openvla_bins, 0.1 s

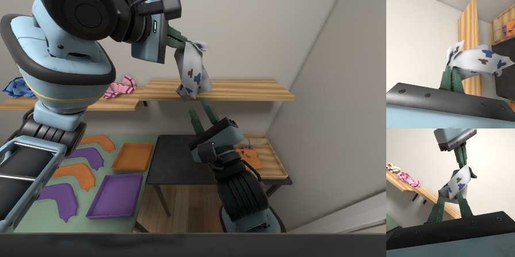R 15 -51 328, -34 -83 44, 69 -54 -48, 32. L -30 -214 319, 53 -26 81, -20 88 42, 3. Base. Head 0 42. Camera 681, 0 -74 -67

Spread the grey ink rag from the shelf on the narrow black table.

126 123 130 128 127 128 75 128 128 128 128 128 128 10 128 128 128 128 128
